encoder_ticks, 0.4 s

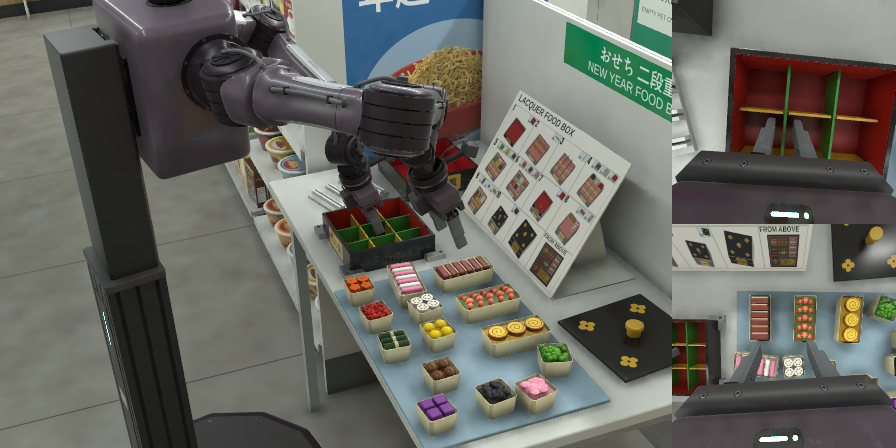R joints 102 71 -121 125 -61 -23 -37, 429 -286 175, 32 -3 -95, -8 -100 0, 63. L joints 72 20 -111 92 -54 -33 -33, 452 30 31, 29 -5 -96, -17 -98 0, 24. Torso joints 784. Base. Camera -360 -1399 980, 39 78 -50, 88 -48 -6
3211,2859,672,3471,1359,1782,1630,63,2871,2272,785,3098,1436,1676,1678,24,784,0,0,2048

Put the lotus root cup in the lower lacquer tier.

3188,2815,682,3456,1315,1778,1797,63,2927,2310,854,3188,1300,1690,1807,24,784,0,0,2048
